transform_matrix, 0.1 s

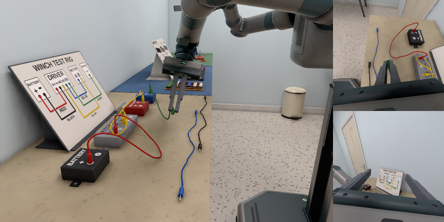R 591 -117 1267, 74 66 -7, 63 -73 -25, 128. L 553 334 924, 9 58 -81, 97 12 19, 10. Camera 410 1128 1187, 20 -93 -32, -98 -21 0
right matrix: 0.221 0.630 0.744 0.591 -0.145 -0.734 0.664 -0.117 0.965 -0.254 -0.070 1.267; gripper: 0.128
left matrix: -0.209 0.974 0.088 0.553 0.808 0.122 0.576 0.334 0.551 0.192 -0.812 0.924; gripper: 0.010

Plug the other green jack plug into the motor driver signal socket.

right matrix: 0.220 0.630 0.745 0.591 -0.144 -0.734 0.663 -0.118 0.965 -0.253 -0.071 1.267
left matrix: -0.277 0.822 0.498 0.589 0.890 0.024 0.455 0.316 0.362 0.569 -0.738 0.963; gripper: 0.000
